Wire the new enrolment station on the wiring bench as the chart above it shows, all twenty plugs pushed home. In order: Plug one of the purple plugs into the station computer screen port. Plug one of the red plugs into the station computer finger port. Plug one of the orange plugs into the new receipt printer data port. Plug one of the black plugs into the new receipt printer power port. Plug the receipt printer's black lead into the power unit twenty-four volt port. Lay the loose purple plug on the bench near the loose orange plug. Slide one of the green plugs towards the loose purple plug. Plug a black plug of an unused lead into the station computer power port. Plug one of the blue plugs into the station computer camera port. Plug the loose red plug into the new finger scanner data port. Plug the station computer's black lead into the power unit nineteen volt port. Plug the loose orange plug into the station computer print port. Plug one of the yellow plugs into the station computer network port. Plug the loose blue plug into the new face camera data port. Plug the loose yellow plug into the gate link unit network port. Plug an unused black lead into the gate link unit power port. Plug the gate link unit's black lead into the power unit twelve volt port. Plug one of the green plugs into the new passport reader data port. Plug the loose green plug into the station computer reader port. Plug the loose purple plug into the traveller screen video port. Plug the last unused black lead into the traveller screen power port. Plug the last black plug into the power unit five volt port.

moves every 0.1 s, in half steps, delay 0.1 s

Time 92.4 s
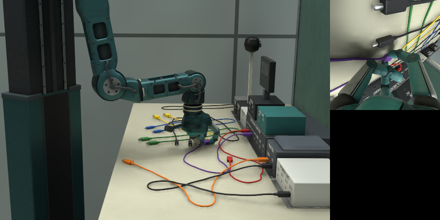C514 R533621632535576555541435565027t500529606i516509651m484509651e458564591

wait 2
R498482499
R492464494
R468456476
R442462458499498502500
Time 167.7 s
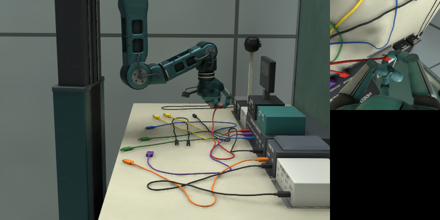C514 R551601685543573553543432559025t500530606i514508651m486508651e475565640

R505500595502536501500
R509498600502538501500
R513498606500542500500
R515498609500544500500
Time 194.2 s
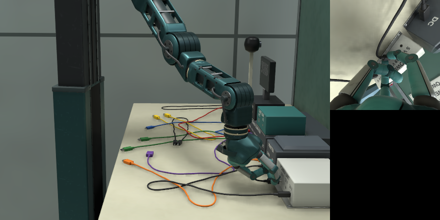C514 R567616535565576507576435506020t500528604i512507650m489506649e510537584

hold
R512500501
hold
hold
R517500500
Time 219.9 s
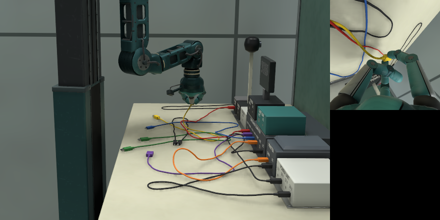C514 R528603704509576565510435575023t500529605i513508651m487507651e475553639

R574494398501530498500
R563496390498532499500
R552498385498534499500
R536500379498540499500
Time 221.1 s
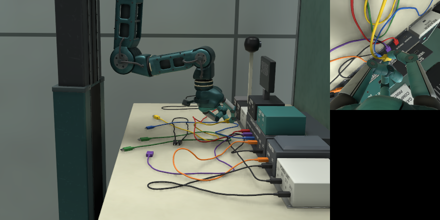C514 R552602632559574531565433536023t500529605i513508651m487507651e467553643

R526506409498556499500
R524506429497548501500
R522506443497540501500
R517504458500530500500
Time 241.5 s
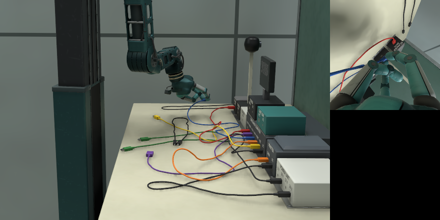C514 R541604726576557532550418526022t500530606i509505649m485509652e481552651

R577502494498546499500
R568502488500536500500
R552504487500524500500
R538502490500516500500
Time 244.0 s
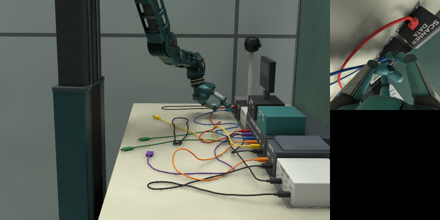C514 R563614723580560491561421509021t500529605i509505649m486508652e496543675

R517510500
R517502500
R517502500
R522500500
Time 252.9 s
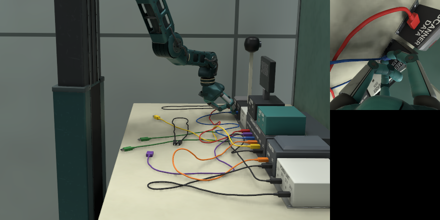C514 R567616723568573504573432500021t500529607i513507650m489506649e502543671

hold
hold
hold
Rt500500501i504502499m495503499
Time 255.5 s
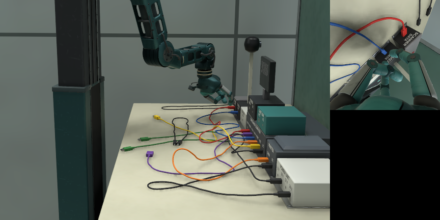C514 R560607721559574533566432533032t500530606i518511653m481511653e493549660

R495502497500486500500
R498500499500494500500
hold
hold
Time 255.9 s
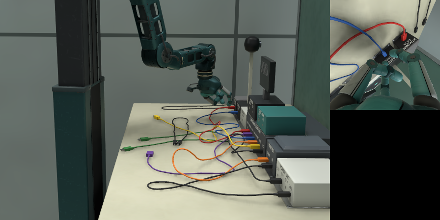C514 R559607721555574538563433539032t500529606i518511653m481511653e492550657

hold
B493500497
B482500493
R497500501 B467500487
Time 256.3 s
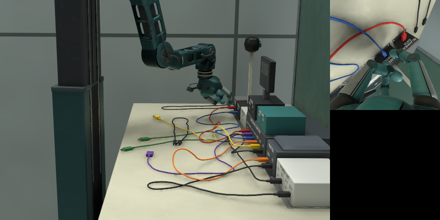C514 R558607721555574538563433539032t500530606i518511653m481511653e492550658

B455501482
B445501477
B438501475
B434502474
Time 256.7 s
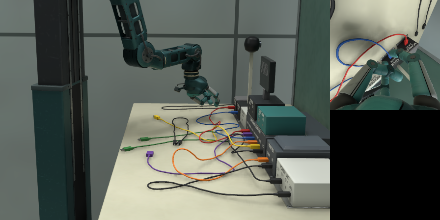C514 R543607718558574535565433535032t500529606i518511653m481511653e476550659

R501500498 B432502473
B434502475
R500500500 B440501478
B448501479
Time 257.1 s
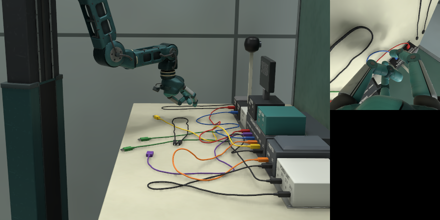C514 R521607716560574531567433530032t500530606i518511653m481511653e450550662

B458501484
B470501488
B484500495
hold
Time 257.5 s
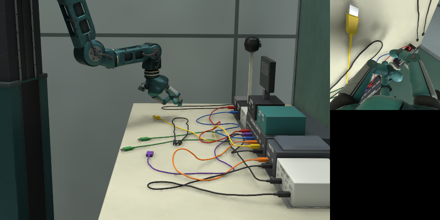C514 R508607716562574528568432527032t500529606i518511653m481511653e434550665

hold
hold
R500500500
hold
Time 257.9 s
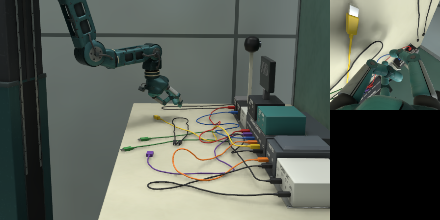C514 R509607716561574528569433527032t500530606i518511653m481511653e433550666

hold
hold
hold
hold
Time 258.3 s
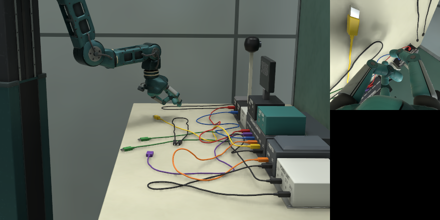C514 R508607716561574528569433527032t500530606i518511653m481511653e433550666

R500498500
Re500510500
Re500522500
Re500532500
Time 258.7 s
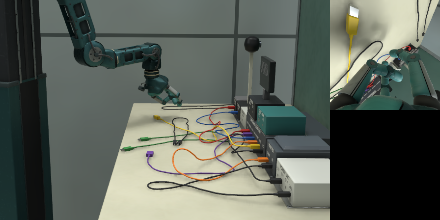C514 R509607716561574528569433527032t500529606i518511653m481511653e433550666

Re502534501
Re502536501
Re503534502
R500500500e503528502
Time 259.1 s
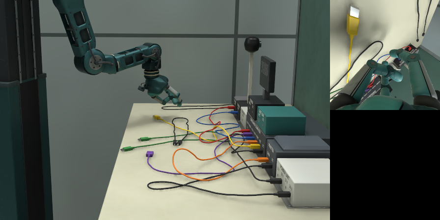C514 R509607716561574528569433527032t500530606i518511653m481511653e433557666

R500502500e502518501
Re502510501
hold
hold
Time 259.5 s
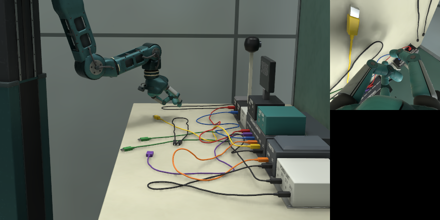C514 R509607716561574528569433527032t500529606i518511653m481511653e433561666

R500500500
R500500500
hold
R497500498500490500500
R492502497500476500500
R486504495499460502500
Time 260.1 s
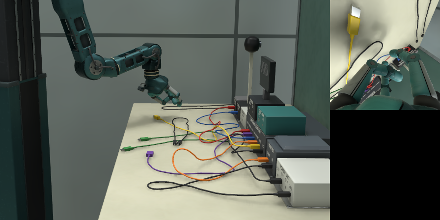C514 R508607716560574531567433531032t500529606i518511653m481511653e433561666

R482506495497450501500
R479506495497440501500
R479506495497436501500
R481506496499434502500
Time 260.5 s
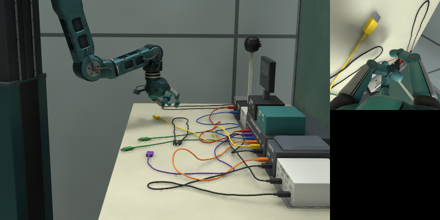C514 R504608716545575549552434554032t500530606i518511653m481511653e432562663

R479506498497432501500
R478506500498432499500
R480506501498432499500
R482506502498432499500
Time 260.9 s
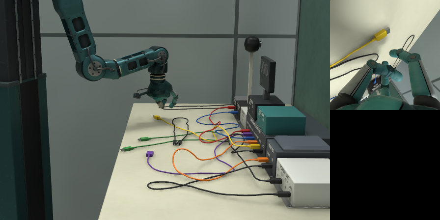C514 R499610716517575564521434572032t500529606i518511653m481511653e434562662

R482506502498432499500
R482506502498438499500
R483506503498444499500
R485504504498452499500
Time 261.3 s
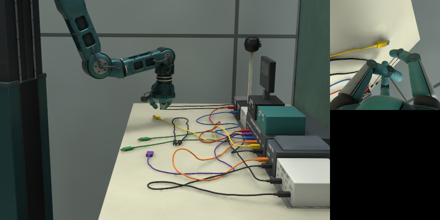C514 R494611716488576564487435575032t500530606i518511653m481511653e439560664

R488502504498458499500
R491502503498468499500
R493502503498478499500
R496500502500488500500
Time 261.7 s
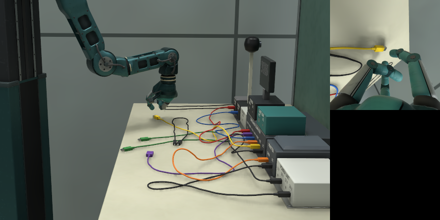C514 R492612717472577558467436569032t500529606i518511653m481511653e443558666

R499500502500496500500
R500500500
hold
R499500497
R505506489500498500500
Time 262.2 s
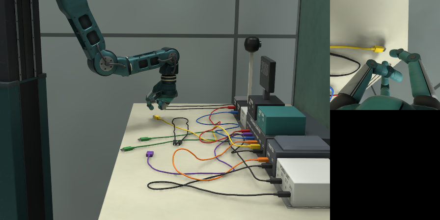C514 R491611717470577557464436568032t500529606i518511653m481511653e444558666

R515510479500496500500
R517520478500494500500
R514528480
R508530488
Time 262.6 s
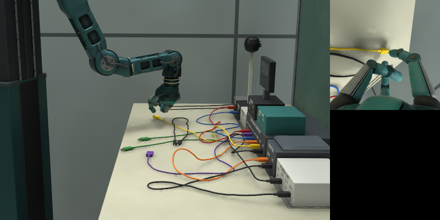C514 R494615713468577556462436567032t500530606i518511653m481511653e445557666

R502524497
R494514508
R489504517
R492502516
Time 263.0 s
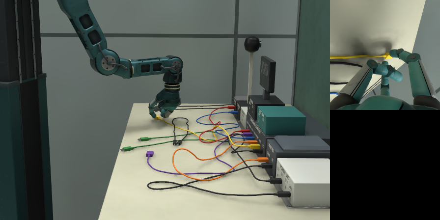C514 R494619713468577556462436567032t500529606i518511653m481511653e446557666

R497506508
R499508502
R500508500
hold
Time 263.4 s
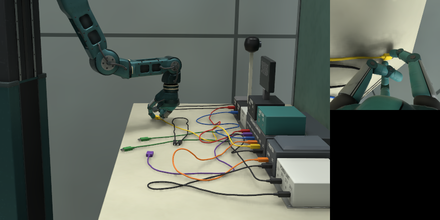C514 R493620715468577556462436567032t500530606i518511653m481511653e445557666

hold
hold
hold
Ri490494498m510494498
Ri485491492m515491492
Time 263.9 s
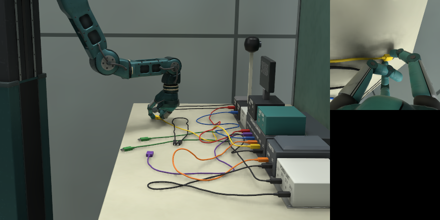C514 R493620715468577556462436567032t500530606i518511653m481511653e445557666

Ri485491492m515491492
Ri485491491m515491491
Ri485491491m515491491
hold
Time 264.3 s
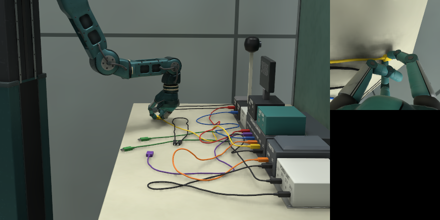C514 R493620715468577556462436567023t500529606i513507651m487508651e445557666

hold
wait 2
R501482498
R504464498500502500500
R515454496500520500500
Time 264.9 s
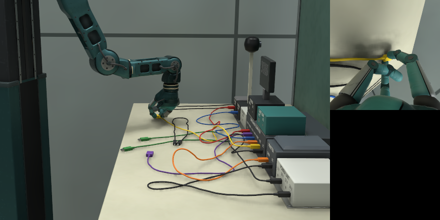C514 R493618715468577556462436567023t500529607i513507651m487508651e445557666

R526456494500540500500
R538456490501556498500
R543456486503562499500
R547458481502566501500
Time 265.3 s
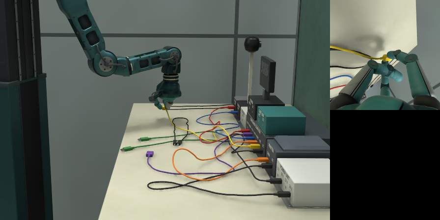C514 R500609714487577563483436575023t500530606i513507651m487508651e444558665

R546462478502566501500
R549468475500566500500
R547472469500566500500
R549476461500566500500
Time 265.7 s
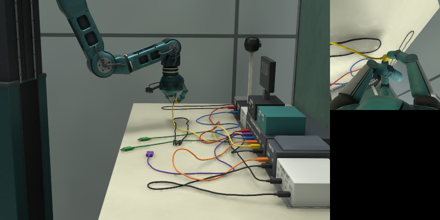C514 R510601709517576562519435574023t500530606i513507651m487508651e443559663

R548478451501566498500
R549480439501566498500
R548482429500568500500
R552482417500568500500
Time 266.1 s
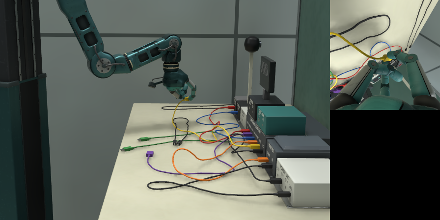C514 R521597698544576548550435557023t500529606i513507651m487508651e443559661

R556482407499566497500
R557482398499560497500
R556482393498554499500
R550482387498546499500
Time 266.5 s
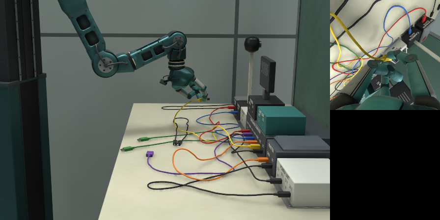C514 R533593678561575524569434530023t500530606i513507651m487508651e447558658

R544482385498542499500
R541482383498536499500
R539482382498532499500
R539484382498524499500
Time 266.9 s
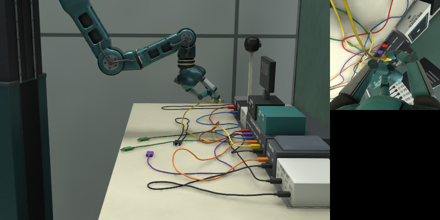C514 R542590653566575506575434510023t500529607i513507651m487508651e454555652

R541486383498518499500
R544486392498512499500
R544488404498508499500
R538488422
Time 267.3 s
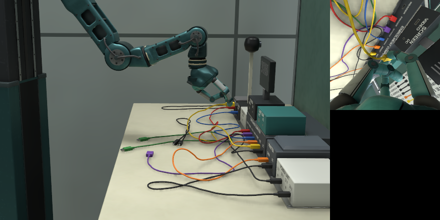C514 R551587630566575497575434502023t500530606i513507651m487508651e462550644

R533490438498502499500
R526492455
R518496466
R511498481
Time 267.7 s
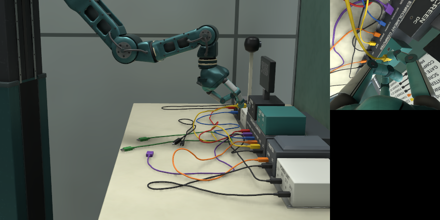C514 R557585618567574496575433501023t500530606i513507651m487508651e469543637

hold
hold
hold
R499500502
hold
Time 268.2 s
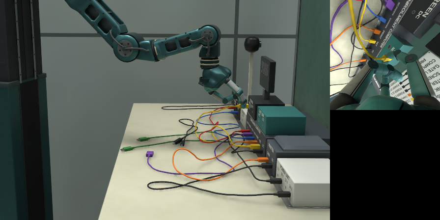C514 R558585616567574496574433501023t500529606i513507651m487508651e470541636

R499500502
hold
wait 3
R504518501502500501500
R507534500503500502500
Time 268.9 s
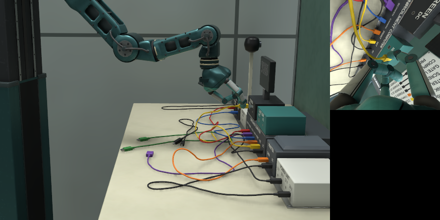C514 R558585617567574496574433501023t500529607i513507651m487508651e470542636

R510544500505500503500
R513542499505500503500
R516534498
R516522501
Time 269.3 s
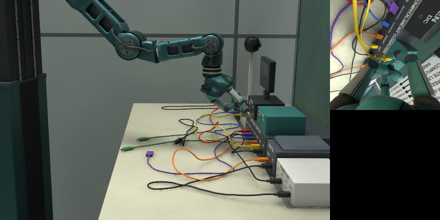C514 R560593617565576498576435499023t500530606i513507651m487508651e472539635

R514510500
R512504501
R513500499
R514500500
